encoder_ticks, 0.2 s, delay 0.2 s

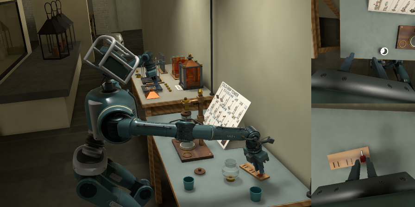R joints 92 31 -114 38 115 -61 -15, 677 -349 49, 28 9 -96, 31 -95 0, 19. L joints 133 91 -97 121 102 -108 23, 332 403 270, 25 -3 -97, -16 -99 -1, 52. Torso joints 252. Base. Camera 49 -1575 897, 12 93 -35, 99 -16 -7
3094,2400,747,2481,3352,1355,1872,19,3557,3088,943,3421,3213,823,2307,52,252,0,0,2048

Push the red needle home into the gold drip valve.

3074,2402,752,2483,3346,1375,1881,17,3557,3088,943,3421,3213,824,2308,52,252,0,0,2048
